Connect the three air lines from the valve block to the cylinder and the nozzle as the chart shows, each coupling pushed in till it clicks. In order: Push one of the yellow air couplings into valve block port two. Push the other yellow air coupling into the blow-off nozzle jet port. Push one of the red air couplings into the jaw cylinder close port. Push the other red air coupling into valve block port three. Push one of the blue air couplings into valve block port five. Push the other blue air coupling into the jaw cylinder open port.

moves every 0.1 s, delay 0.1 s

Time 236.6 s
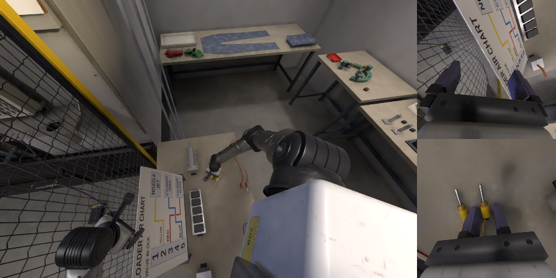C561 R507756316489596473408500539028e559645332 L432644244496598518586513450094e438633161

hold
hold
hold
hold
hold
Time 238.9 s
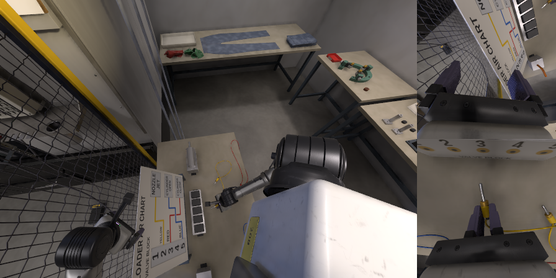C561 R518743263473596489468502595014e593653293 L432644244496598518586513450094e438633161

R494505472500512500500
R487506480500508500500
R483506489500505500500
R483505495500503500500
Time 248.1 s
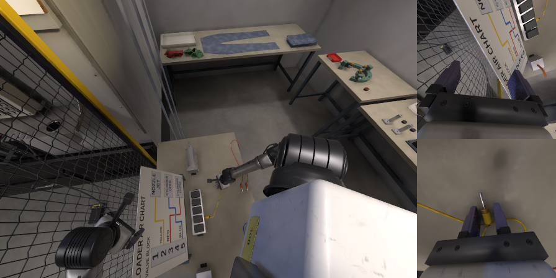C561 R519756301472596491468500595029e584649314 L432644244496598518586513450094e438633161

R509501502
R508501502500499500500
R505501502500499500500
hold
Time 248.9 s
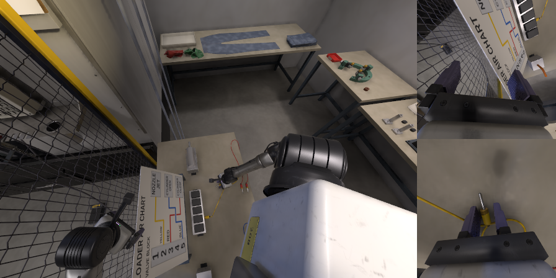C560 R522758302472595490467500594024e586650316 L432645245496598518585513449094e437634163

R502501500501500500476
R502500499500500500500
hold
hold
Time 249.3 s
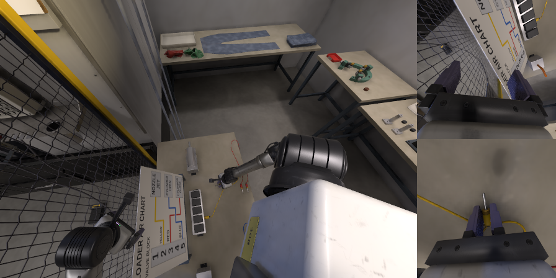C561 R522756302472596490466500594014e585648315 L432644244496598518586513450094e438633161

hold
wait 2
Re497499505
Re493497512
Re489496516
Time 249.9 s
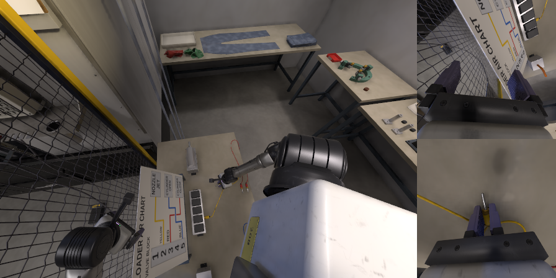C561 R522756302472596490466500594014e584648318 L432644244496598518586513450094e438633161

Re487495517
Re487495517
R500500500e488496515
R501497491e496498506
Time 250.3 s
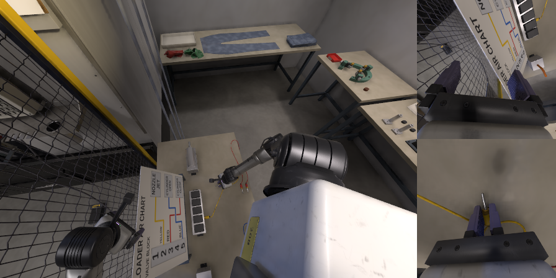C561 R522756302472596490466500594014e579646324 L432644244496598518586513450094e438633161

R502492480499501500500e506500496
R504488466e515502487
R504484456498502499500e519504481
R504483451498502499500e519506477
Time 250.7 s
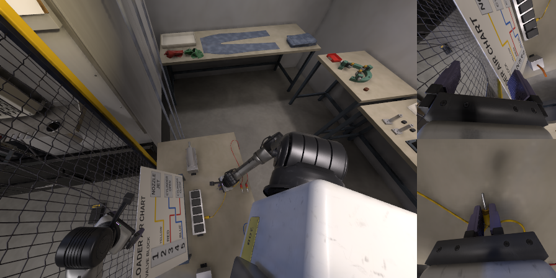C561 R523752292473596489467501594014e584646320 L432644244496598518586513450094e438633161

R504484449498502500500e517506474
R504487448498502500500
R504491447498503499500
R504495447498503499500
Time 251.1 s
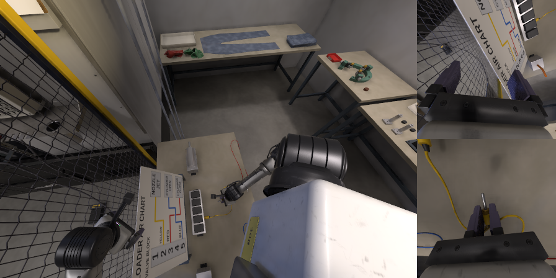C561 R525746270473596487470504595014e590649308 L432644244496598518586513450094e438633161

R505498447498502500500
R505499447498502500500
R505499447498502500500
R505499446498502499500
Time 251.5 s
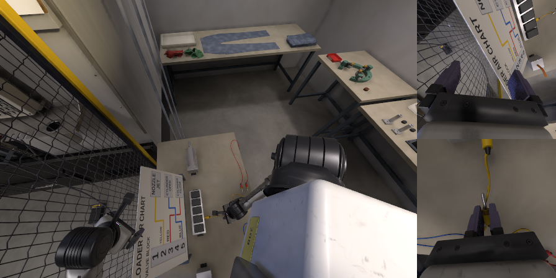C561 R527745248473595486474507596014e593653291 L432644244496598518586513450094e438633161

R505499446498502499500
R505498447498502500500
R505498447498503500500e499501460
R505498447498503499500e496500460
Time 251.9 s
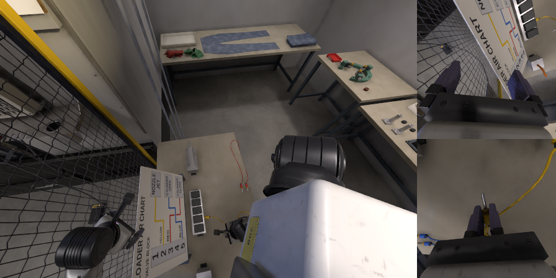C561 R530744225473595484477510597014e594654273 L432644244496598518586513450094e438633161

R504498447498502499500
R505498446498502500500
R505499447498502500500
R502500452498502499500
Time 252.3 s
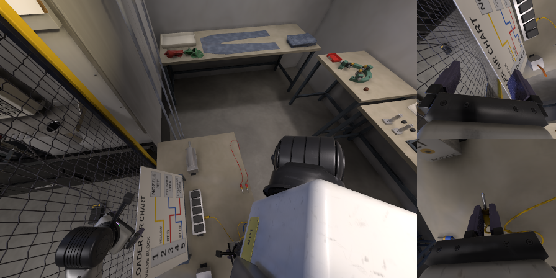C561 R532744202473595482481513597014e592652254 L432644244496598518586513450094e438633161

R497500459498502499500
R491502469
R486504480499501500500e478505489
R483506490e476510501
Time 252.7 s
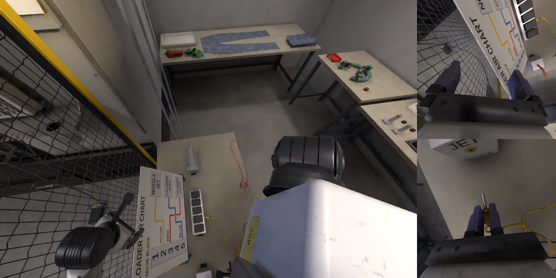C561 R530745186474595481483515597014e584652243 L432644244496598518586513450094e438633161

R483506496
R490503498
R495501499
hold
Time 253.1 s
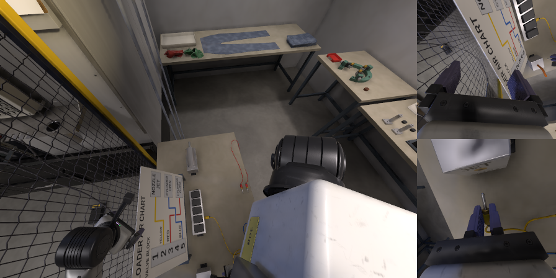C561 R524746184473594481483515597014e579654243 L432644244496598518586513450094e438633161

hold
hold
hold
hold
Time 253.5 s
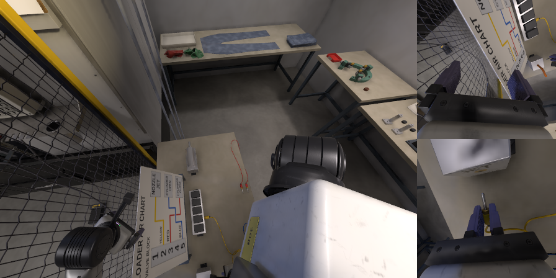C561 R524746184473594481483515597014e579654244 L432644244496598518586513450094e438633161

hold
hold
hold
hold
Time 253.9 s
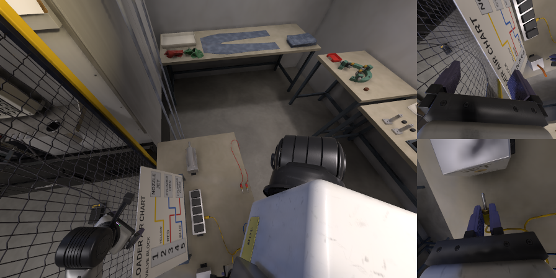C561 R524746184473594481483515597014e579654244 L432644244496598518586513450094e438633161

hold
hold
hold
hold
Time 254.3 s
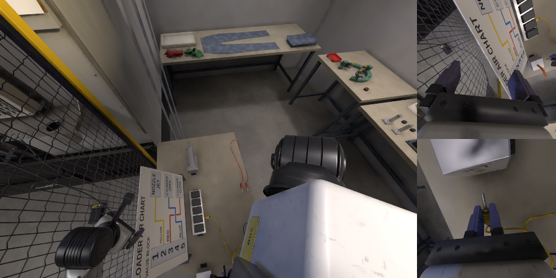C561 R524746184473594481483515597014e579654244 L432644244496598518586513450094e438633161

hold
hold
hold
hold
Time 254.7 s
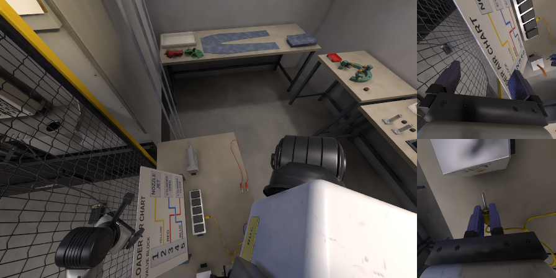C561 R524746184473594481483515597014e579654244 L432644244496598518586513450094e438633161

hold
hold
hold
hold
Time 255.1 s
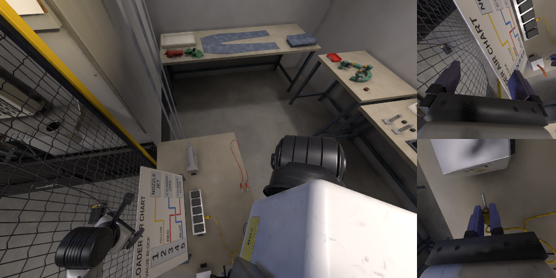C561 R524746184473594481483515597014e579654244 L432644244496598518586513450094e438633161

hold
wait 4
Re497502504
Re494505509
Re493506511
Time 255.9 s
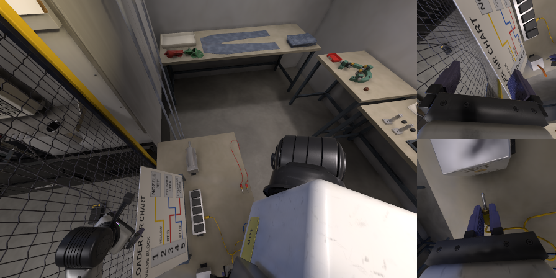C561 R524746184473594481483515597014e577655245 L432644244496598518586513450094e438633161

R498500500e492506510
R492499499
R486500499
R484500499
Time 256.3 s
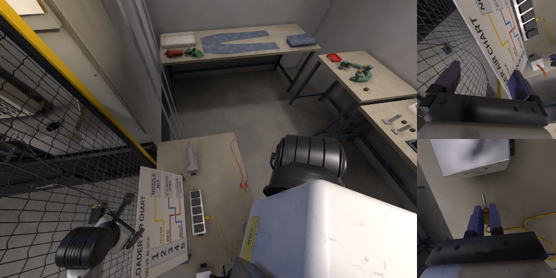C561 R522746184473594481483515597014e574657247 L432644244496598518586513450094e438633161

R486500500
R491500500
R494500499
R494500499
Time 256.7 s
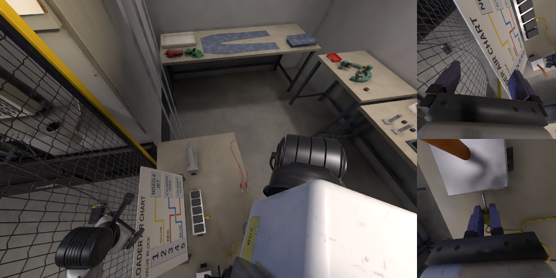C561 R517746184473594481483515597014e570657246 L432644244496598518586513450094e438633161

R494500499
R494500499e493502503
R495500499e491503505
R493499499e490503505
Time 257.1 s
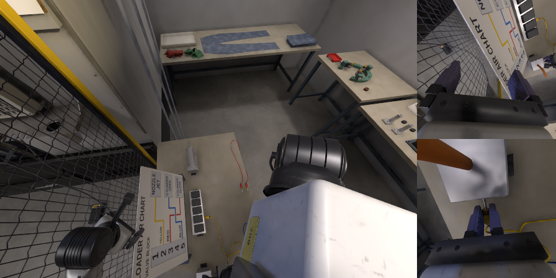C561 R515747183473594481483515597014e567658247 L432644244496598518586513450094e438633161

R491499498e489503504
R490499498e489503503
R488498498e489502503
R486498498e488502502
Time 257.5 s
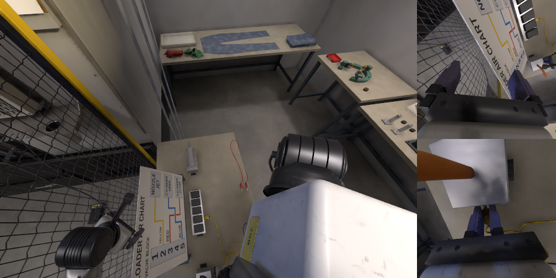C561 R512746183474595481483515597014e563659248 L432644244496598518586513450094e438633161

R488498498e489502502
R488498498499500501500
hold
hold
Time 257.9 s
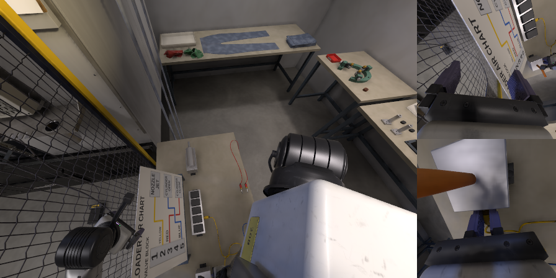C561 R511746183475595481483516597014e561660249 L432644244496598518586513450094e437633161

R494500499
R499501499500500502510
R500501500500500501507
hold
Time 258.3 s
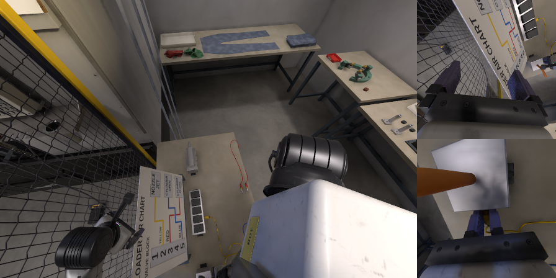C561 R512746183474595481483515597014e562660250 L432644244496598518586513450094e437633161

hold
R501500500
R508500501
R514500502
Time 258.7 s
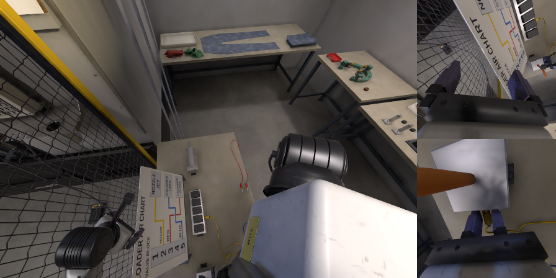C561 R512747183474595480483515597021e563660250 L432644244496598518586513450094e438633161

R512500502
hold
hold
R500500500500500500479
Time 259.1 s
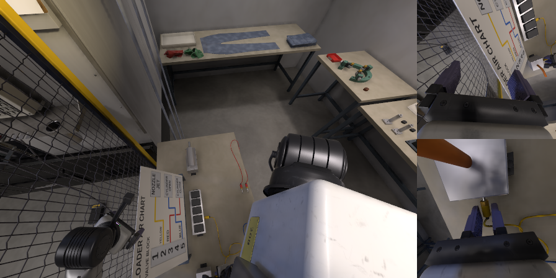C561 R515747184474595480483515597021e565659251 L432644244496598518586513450094e438633161

hold
hold
hold
hold
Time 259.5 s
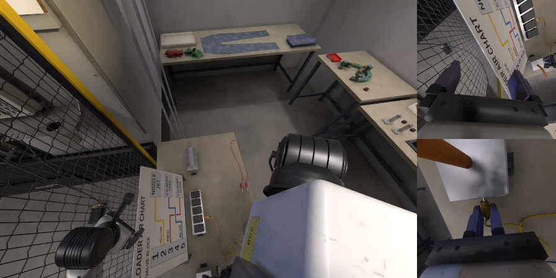C561 R516747184474595480483515597014e565659251 L432644244496598518586513450094e438633161

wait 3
R498500499
R496499499
R494498499
R492498498
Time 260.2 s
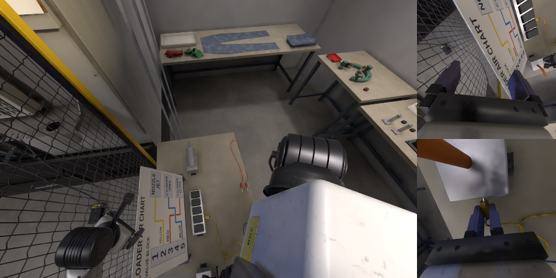C561 R516746184475595481483515597014e565659250 L432644244496598518586513450094e438633161

R490498498
R488497498
R486497498499500502500
R484497497
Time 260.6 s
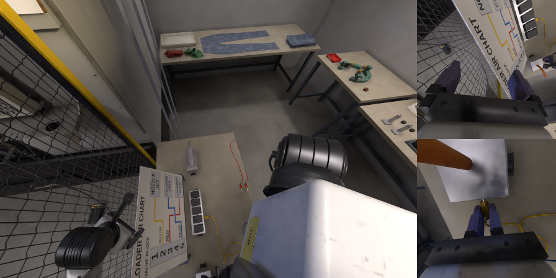C561 R515746184476595481483515597014e564659250 L432644244496598518586513450094e437633161

R482496497
R481496496
R479495496
R476495496
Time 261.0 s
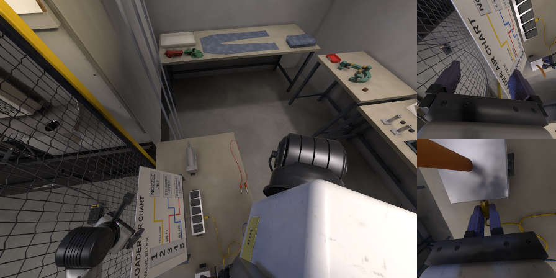C561 R515746183477595481483515597014e563659250 L432644244496598518586513450094e437633161

R475495496
R478495496e488501501
R480495496e486502503
R478495496e486502503
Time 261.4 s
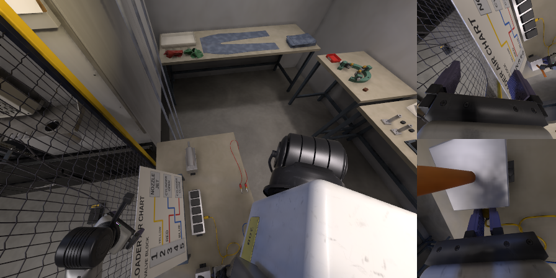C561 R512746183477595481483515597014e560660250 L432644244496598518586513450094e437633161

R476495496e486501502
R474494495e485501501
R473494495e486501501
hold
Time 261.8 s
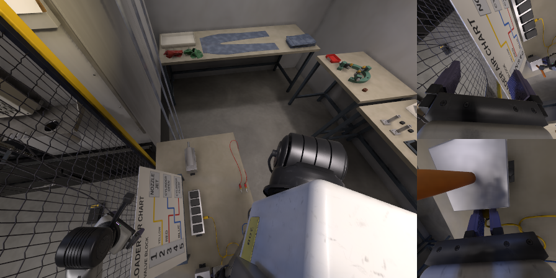C561 R511746183478596481483515597014e556661252 L433644244496598518586513450094e437633161

hold
hold
R485497497
R494500499
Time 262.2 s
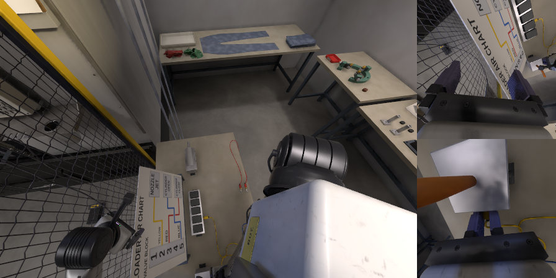C561 R511746183477596481483515597014e557661252 L432644244496598518586513450094e437633161

R499501500
R503501500
R504501501
hold
